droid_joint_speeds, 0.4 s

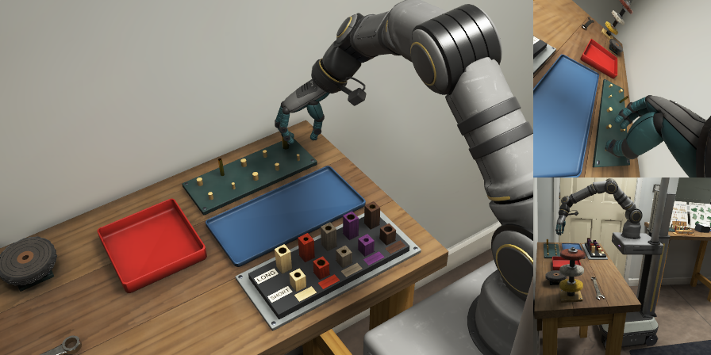R joints -3 39 -15 84 55 55 -97, 569 32 921, -1 0 -100, 53 85 -1, 29, tips 12 18 104, 20 60 106, 6 60 105. Torso joints 539. Base. Camera -251 511 1673, 67 -33 -67, -50 -86 -8

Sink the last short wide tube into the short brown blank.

[0.01, 0.57, -0.08, -0.81, 0.00, -0.13, 0.68, 0.64, 0.000, 0.000, 0.000, 0.000, 0.000, 0.000, 0.000, 0.000, 0.000, 0.000, 0.000, 0.000, 0.000]
